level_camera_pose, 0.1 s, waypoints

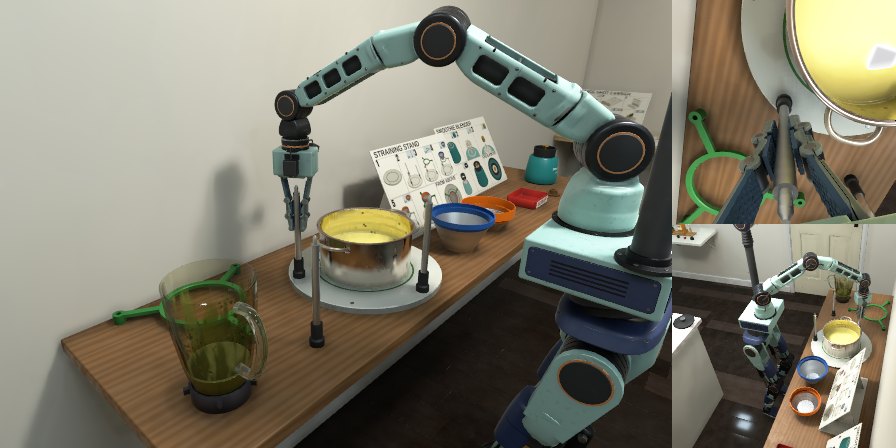R -94 413 1038, 0 100 -1, 98 0 -20, 15. Base. Camera 564, 0 37 93, 100 0 0
R477603510500600499598500480015 B500500500

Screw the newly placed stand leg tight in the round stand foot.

R477603509500600499586500450001
